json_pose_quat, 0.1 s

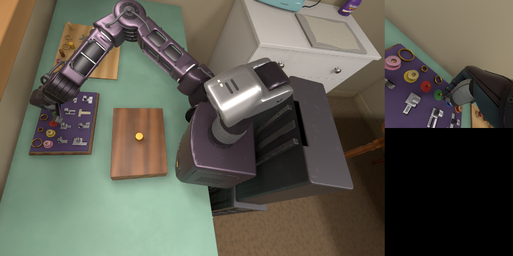R 553 -114 850, 0 -18 -98, 100 1 0, 0, tips 12 33 104, 15 41 105, 6 37 58, -8 34 52, -17 33 47. Base. Camera 195 201 1490, -16 -47 -87, -97 -9 23
{"arm": {"position": [0.553, -0.114, 0.850], "rotation": [0.061, 0.700, 0.708, -0.063], "gripper": 0.000, "thumb": [0.012, 0.033, 0.104], "index": [0.015, 0.041, 0.105], "middle": [0.006, 0.037, 0.058], "ring": [-0.008, 0.034, 0.052], "little": [-0.017, 0.033, 0.047]}, "base": [0.000, 0.000, 0.000]}

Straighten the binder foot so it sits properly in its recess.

{"arm": {"position": [0.554, -0.114, 0.856], "rotation": [0.062, 0.700, 0.709, -0.064], "gripper": 0.001, "thumb": [0.013, 0.037, 0.103], "index": [0.015, 0.040, 0.104], "middle": [0.006, 0.037, 0.059], "little": [-0.018, 0.033, 0.047]}}
